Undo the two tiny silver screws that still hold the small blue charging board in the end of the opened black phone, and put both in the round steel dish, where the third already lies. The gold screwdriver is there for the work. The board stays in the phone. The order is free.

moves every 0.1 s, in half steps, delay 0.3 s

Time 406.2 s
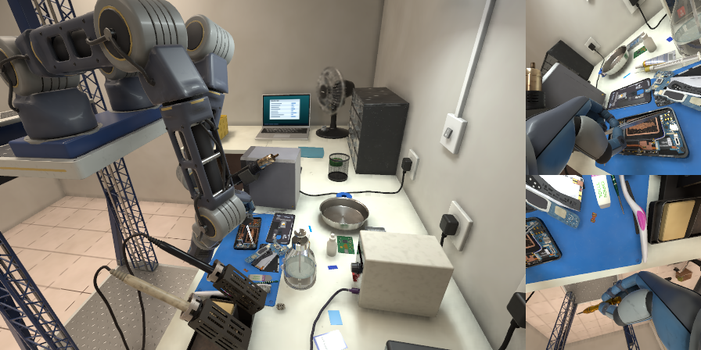C527 R449614376455535582479585452000t516533603i521546605m505545605r491532550e452496360 L476618406509600501413508451000t515469590i516457592m505463558r492466552e463499422

L498486502
L498488502
L498488500
L498492500
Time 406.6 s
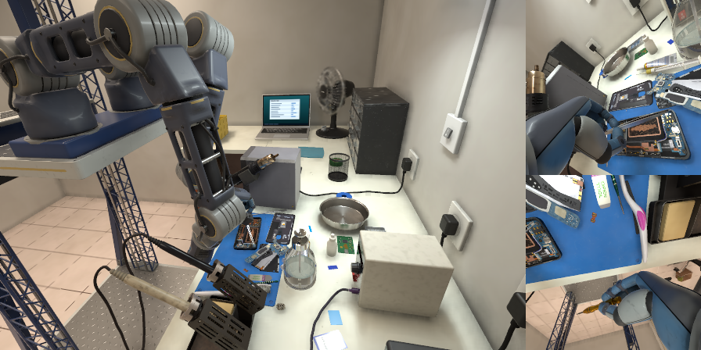C527 R449614376455535582479585452000t516533603i521546605m505545605r491532550e452496360 L476616406509600501413508451000t515469590i516457592m506463559r492466553e463498423

hold
hold
Li501503498
Lt501497499m500500499r500500499
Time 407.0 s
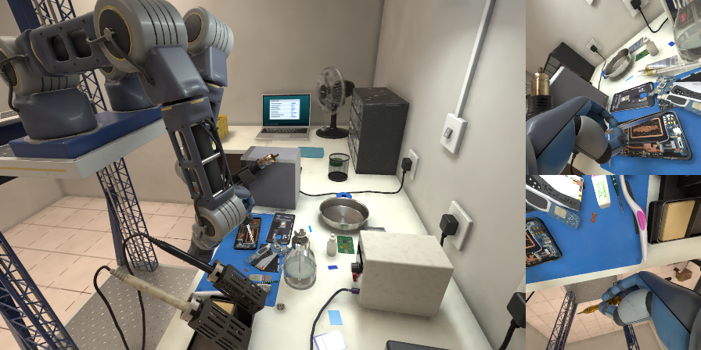C527 R449614376455535582479585452000t516533603i521546605m505545605r491532550e452496360 L476615406509600501413508451000t515469590i516457592m506463559r492466553e463496423

hold
Lr500500498
Lm500500499
hold
R498496500
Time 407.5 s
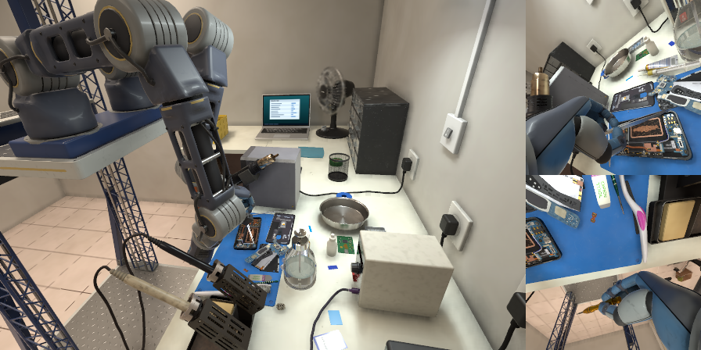C527 R449614376455535582479585452000t516533603i521546605m505545605r491532550e452496360 L476615406509600501413508451000t515469590i517457592m506463558r492466552e463496423

R501492496497498496500
R505488491497496494500
R507484491495494495500
R506482489493494493500
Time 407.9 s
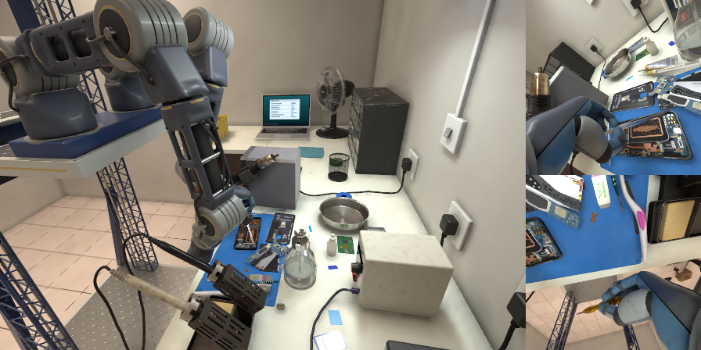C527 R449613375455536582480585451000t516533603i521546605m505545605r491532550e452495360 L476615406509600501413508451000t515469590i517457592m506463558r492466551e463496423

R508480487493494491500
R510478486492492489500
R510476486492490489500
R510476486490490489500
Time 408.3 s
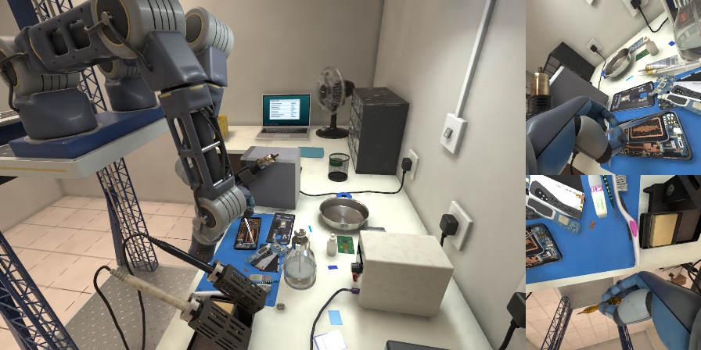C527 R451611373454541579486584448000t516533603i521546605m505545605r491532550e452492361 L476615406509600501413508451000t515469590i517457592m506463558r492466551e463496423

R512476488490490487500 L496496501498498500500
R514474488490488485500 L494496499496496503500e508498513
R514474488488488486500 L492494499493494505500
R515474490488488486500 L490494497489492506500
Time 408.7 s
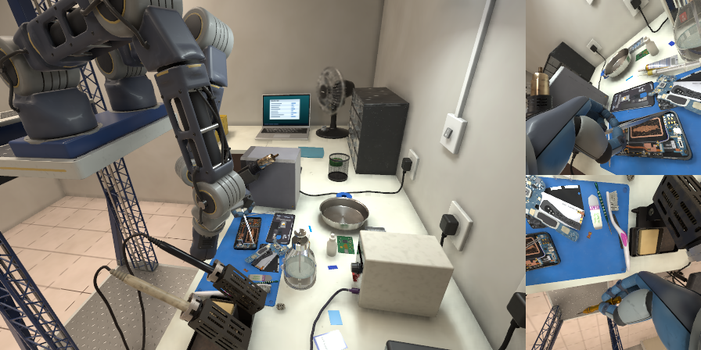C527 R454606369452551571499581441000t516533603i521546605m505545605r491532550e451483364 L476615406509600500413508451000t515469590i517457592m506463558r492466551e463496423

R515474490488488484500 L487494496487490508500
R515472492488486484500 L485494496485488510500
R515472492488486484500 L481492497482488513500
R515474494485486482500 L481492497480486513500
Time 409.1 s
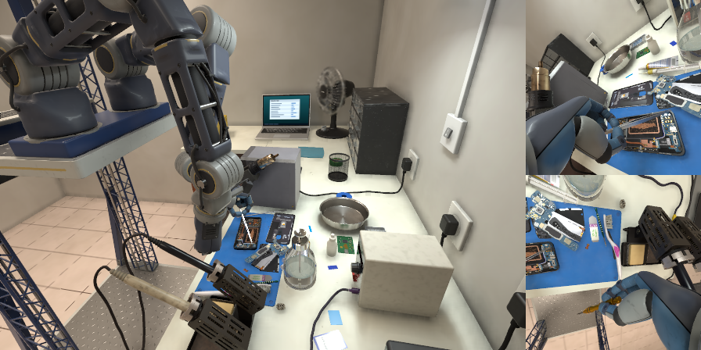C527 R457601366453561563511575435000t516533603i521546605m505545605r491532550e451477367 L475614406505600495416502446000t515469590i517457592m506463558r492466551e465495426

R515474494485486482500 L479492495478484515500
R518474495485486482500 L479494495478484515500
R516474496485486482500 L477496493476482516500
R516476500485484482500 L475496494476482518500
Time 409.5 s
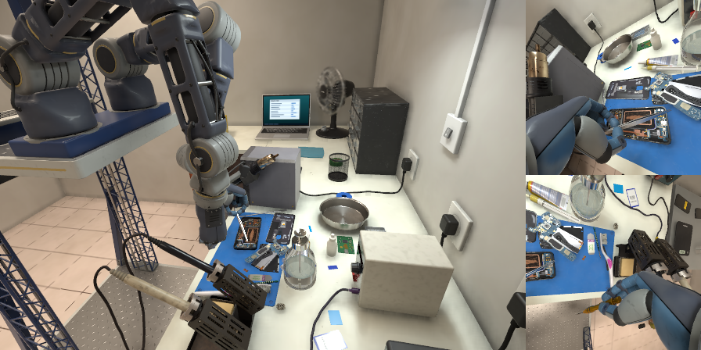C527 R461596364456575550530565430000t516533603i521546605m505545605r491532550e449467374 L470613404496598479423483438000t515469590i517457592m506463558r492466551e468492434

R516478502485484482500 L473496494474482518500
R517478504485486480500 L475498494474480518500e518516556
R519480503485486480500 L473500494473480520500
R519484507485484482500 L473502494472480518500
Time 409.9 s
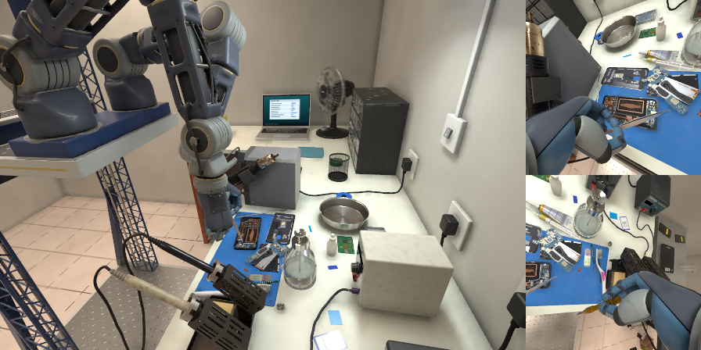C527 R466591363462585536546551428000t516533603i521546605m505545605r491532550e449461382 L465612402488591461435463433000t515469590i517457592m506463558r492466551e472492443

R520486511485484482500 L471504492472480518500
R518488514485484480500 L471506492472480518500
R519490518485486480500 L471508492472480518500
R519494519485486482500 L471508492473480520500
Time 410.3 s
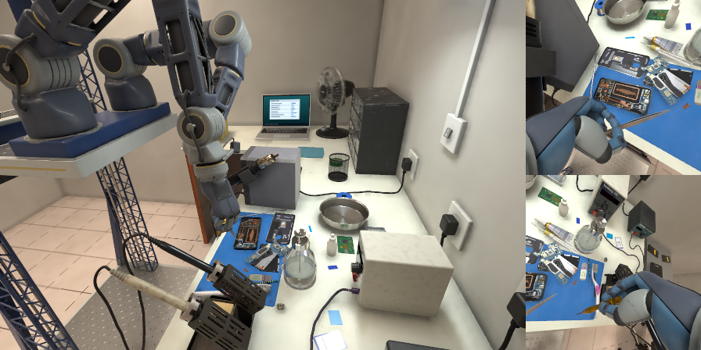C527 R470588364471593523561536429000t516533603i521546605m505545605r491532550e449458391 L459612399484579441453441434000t515469590i517457592m506463558r492466551e475498456

R520498523485486482500 L471510494475480520500
R520502527485486482500e512526571 L471514494476480518500
R519506532486486484500e513532573 L473514492476482516500
R519508534488486484500e510534571 L475514494476482516500
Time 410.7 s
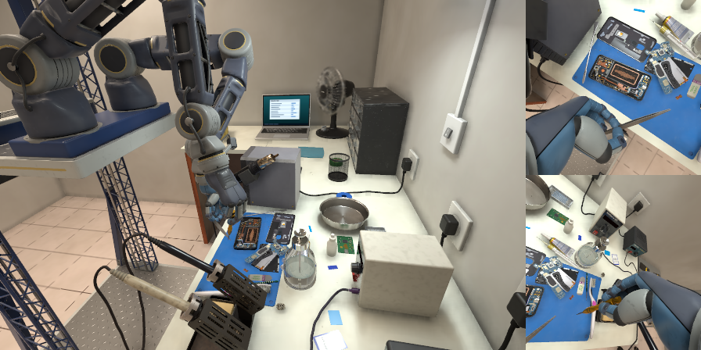C527 R476587368483598509572519434000t516533603i521546605m505545605r491532550e451460404 L453614397484563424472423442000t515469590i517457592m506463558r492466551e476508470

R517512534488488484500e508540568 L475516494478484515500
R515518536488488486500e505544566 L475520494478484513500
R511522537490490487500 L477520493479486511500
R507524535492492489500 L479522493483486510500
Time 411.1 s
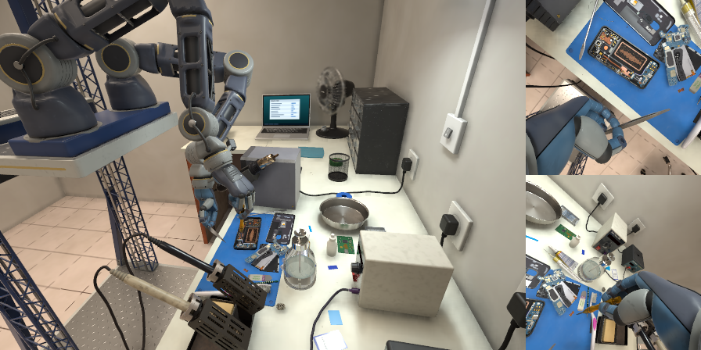C527 R480589374495600499580503440000t516533603i521546605m505545605r491532550e453467420 L448617395488547413489412454000t515469590i517457592m506463558r492466551e473523483

R505524532493494491500 L483528494487490510500
R502524528495494493500 L485532496489492508500
R499522524 L490526499493494505500e485530506
R497522523497498496500 L494520499e497512494
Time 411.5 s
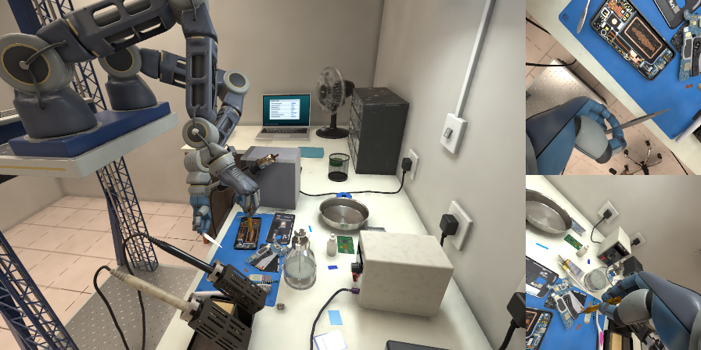C527 R483594381503600493583494445000t516533603i521546605m505545605r491532550e453474429 L444621393494536407500407464000t515469590i517457592m506463558r492466551e468535491

R497520521 L498510500e501502494
R494518517 Le500500498
R494514513
R495512511
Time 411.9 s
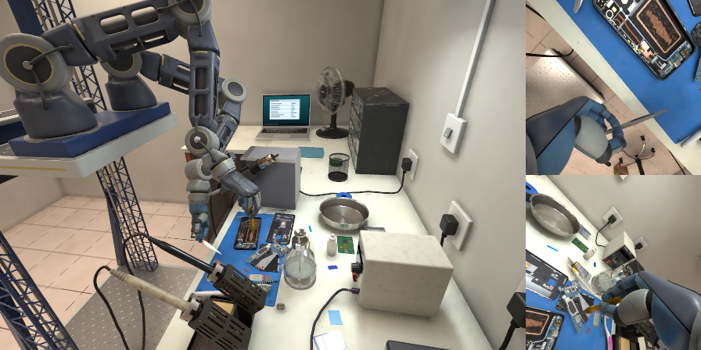C527 R483599386506599490585489448000t516533603i521546605m505545605r491532550e453482436 L443627393496531405504405468000t515469590i517457592m506463558r492466551e464542493

R497506507
hold
hold
hold
